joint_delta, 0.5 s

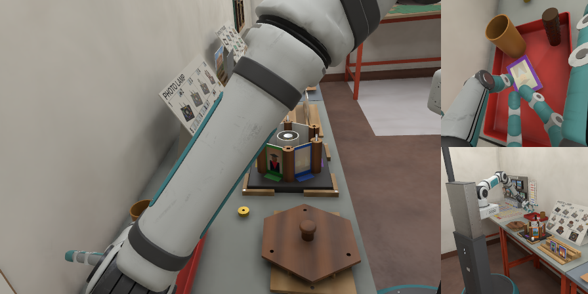R joints -15 68 67 -59 66 -50, 731 -29 91, 15 -77 -62, -12 60 -79, 13, tips 0 -15 147, 110 -36 132, 8 11 147, -9 12 147, -112 -36 130. Torso joints 749. Base. Camera 608 387 502, -8 -87 -48, -98 15 -12

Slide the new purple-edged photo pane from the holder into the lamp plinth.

R527381614530456571507t500497500i502499498m502504500r498503500l499500499
